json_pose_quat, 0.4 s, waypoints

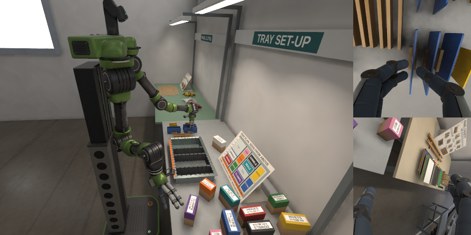R 299 -545 1136, 42 -65 -63, 35 -53 77, 126, tips 0 -75 146, 12 74 147, -12 74 147. L 579 466 932, 0 0 -100, -1 100 0, 13, tips 0 15 146, 12 -15 146, -12 -14 147. Base. Camera 257 -1029 1791, 10 89 -45, 99 -10 2
{"right": {"position": [0.299, -0.545, 1.136], "rotation": [0.411, 0.866, 0.259, 0.122], "gripper": 0.126, "thumb": [0.000, -0.075, 0.146], "index": [0.012, 0.074, 0.147], "middle": [-0.012, 0.074, 0.147]}, "left": {"position": [0.579, 0.466, 0.932], "rotation": [0.000, -0.004, 1.000, 0.001], "gripper": 0.013, "thumb": [0.000, 0.015, 0.146], "index": [0.012, -0.015, 0.146], "middle": [-0.012, -0.014, 0.147]}, "base": [0.000, 0.000, 0.000]}

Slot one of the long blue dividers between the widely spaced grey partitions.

{"right": {"position": [0.299, -0.546, 1.135], "rotation": [0.410, 0.866, 0.259, 0.122]}, "left": {"position": [0.579, 0.465, 0.912], "gripper": 0.000, "thumb": [0.000, 0.007, 0.146], "index": [0.012, -0.007, 0.146], "middle": [-0.012, -0.006, 0.147]}}
